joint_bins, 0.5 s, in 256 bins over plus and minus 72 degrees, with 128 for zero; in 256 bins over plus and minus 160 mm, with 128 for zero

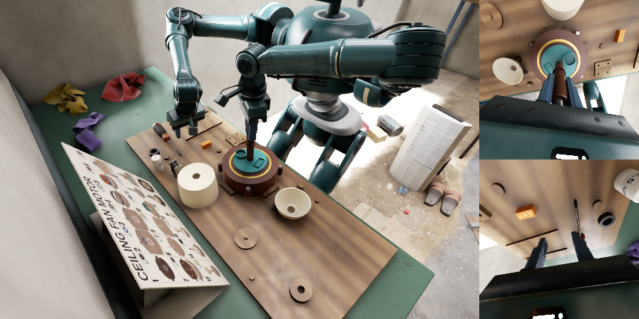R joints 101 32 -111 97 -89 95 -19, 459 -204 908, -5 -37 -93, 99 -14 0, 48. L joints 123 21 -111 108 -62 74 50, 385 44 1012, 0 -1 -100, -45 -89 1, 22. Torso joints 360. Base. Camera 784 460 1485, -46 -54 -71, -75 66 -1

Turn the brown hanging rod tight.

128 128 128 128 128 128 128 111 117 131 140 128 120 138 30 39 127 128 128 128
